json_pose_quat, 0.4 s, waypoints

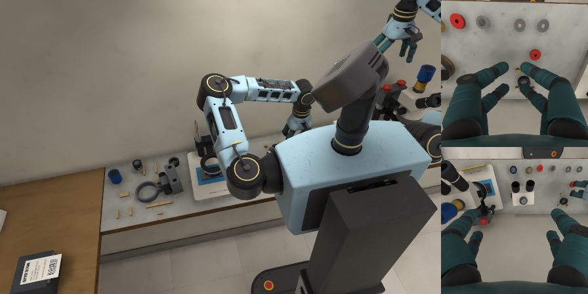R 381 -305 1290, 0 0 -100, 0 100 0, 101, tips 18 -59 131, 19 59 131, -19 59 131, -19 -59 131. L 369 -28 1006, -1 1 -100, -1 100 1, 15, tips 19 16 131, 19 -16 131, -19 -16 131, -19 16 131. Base. Camera -395 339 1875, 68 -7 -73, -19 -98 -8
{"right": {"position": [0.381, -0.305, 1.290], "rotation": [0.002, 0.000, -1.000, 0.000], "gripper": 0.101, "thumb": [0.018, -0.059, 0.131], "index": [0.019, 0.059, 0.131], "middle": [-0.019, 0.059, 0.131], "ring": [-0.019, -0.059, 0.131]}, "left": {"position": [0.369, -0.028, 1.006], "rotation": [0.004, 0.003, -1.000, -0.006], "gripper": 0.015, "thumb": [0.019, 0.016, 0.131], "index": [0.019, -0.016, 0.131], "middle": [-0.019, -0.016, 0.131], "ring": [-0.019, 0.016, 0.131]}, "base": [0.000, 0.000, 0.000]}

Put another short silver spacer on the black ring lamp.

{"right": {"thumb": [0.018, -0.060, 0.131], "index": [0.019, 0.058, 0.131], "ring": [-0.019, -0.059, 0.132]}, "left": {"position": [0.295, -0.106, 0.910], "rotation": [0.000, 0.004, -1.000, -0.001], "middle": [-0.019, -0.017, 0.131], "ring": [-0.019, 0.017, 0.131]}}
